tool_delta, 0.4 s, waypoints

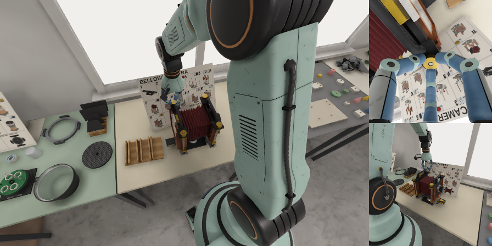R -46 513 468, 0 100 1, -66 -1 75, 20, tips 0 -18 147, 16 8 147, -15 10 147. Base. Camera 771, 0 83 56, 100 0 0

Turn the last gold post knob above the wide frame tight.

R500500499500500444510t500495500i505502500m496503500 B500500500
